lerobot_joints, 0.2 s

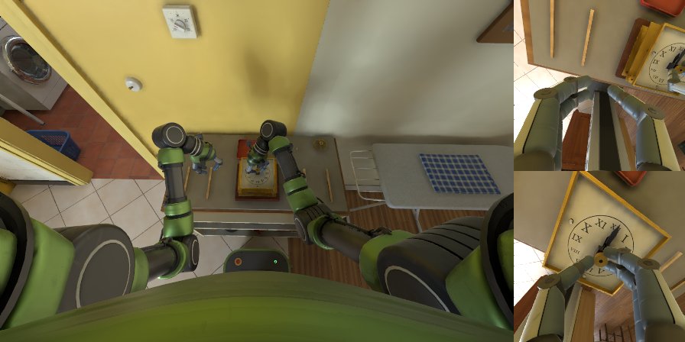R joints -19 17 84 41 -109 85, 503 -1 166, 0 0 -100, 57 -82 0, 13, tips 0 -16 145, 12 14 147, -12 14 147. L joints 6 3 119 44 -113 114, 458 189 263, 0 0 -100, 15 -99 0, 23, tips 0 21 145, 12 -20 147, -12 -20 147. Torso joints 818. Base. Head 0 63. Camera 97 1 953, 45 0 -89, 0 -100 0
{"right_j1.pos": -19.2, "right_j2.pos": 17.0, "right_j3.pos": 84.0, "right_j4.pos": 40.9, "right_j5.pos": -108.5, "right_j6.pos": 85.3, "right_grip.pos": 10, "right_thumb_x.pos": 0.0, "right_thumb_y.pos": -15.7, "right_thumb_z.pos": 145.1, "right_index_x.pos": 11.5, "right_index_y.pos": 14.3, "right_index_z.pos": 146.5, "right_middle_x.pos": -11.5, "right_middle_y.pos": 13.7, "right_middle_z.pos": 146.8, "left_j1.pos": 5.9, "left_j2.pos": 2.9, "left_j3.pos": 119.3, "left_j4.pos": 43.9, "left_j5.pos": -112.5, "left_j6.pos": 113.8, "left_grip.pos": 19, "left_thumb_x.pos": 0.0, "left_thumb_y.pos": 21.0, "left_thumb_z.pos": 145.3, "left_index_x.pos": 11.5, "left_index_y.pos": -19.6, "left_index_z.pos": 146.6, "left_middle_x.pos": -11.5, "left_middle_y.pos": -19.6, "left_middle_z.pos": 146.6, "t1.pos": 817.5, "forward.pos": 0.0, "left.pos": 0.0, "turn_left.pos": 0.0, "pan.pos": 0.0, "tilt.pos": 63.0}

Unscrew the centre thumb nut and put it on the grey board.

{"right_j1.pos": -19.2, "right_j2.pos": 11.2, "right_j3.pos": 92.0, "right_j4.pos": 38.4, "right_j5.pos": -90.2, "right_j6.pos": 110.5, "right_grip.pos": 15, "right_thumb_x.pos": 0.0, "right_thumb_y.pos": -19.7, "right_thumb_z.pos": 145.1, "right_index_x.pos": 11.5, "right_index_y.pos": 18.3, "right_index_z.pos": 146.5, "right_middle_x.pos": -11.5, "right_middle_y.pos": 17.7, "right_middle_z.pos": 146.8, "left_j1.pos": 5.9, "left_j2.pos": 2.9, "left_j3.pos": 119.3, "left_j4.pos": 43.9, "left_j5.pos": -112.5, "left_j6.pos": 113.8, "left_grip.pos": 19, "left_thumb_x.pos": 0.0, "left_thumb_y.pos": 21.2, "left_thumb_z.pos": 145.4, "left_index_x.pos": 11.5, "left_index_y.pos": -19.7, "left_index_z.pos": 146.7, "left_middle_x.pos": -11.5, "left_middle_y.pos": -19.7, "left_middle_z.pos": 146.7, "t1.pos": 817.5, "forward.pos": 0.1, "left.pos": 0.2, "turn_left.pos": 0.0, "pan.pos": 0.1, "tilt.pos": 62.9}
